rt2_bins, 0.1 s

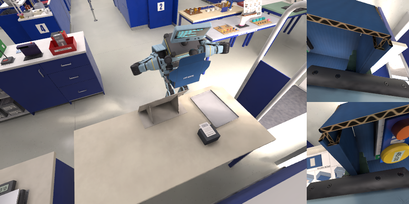R 437 -279 158, 44 -1 -90, 3 100 0, 9. L 442 -24 160, 44 -1 -90, 4 100 0, 9. Base. Camera 1326 -776 1065, -61 21 -76, 37 93 -5

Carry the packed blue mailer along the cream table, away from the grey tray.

0 128 128 128 128 128 128 255 128 128 128 128 128 128 240 129 120 128
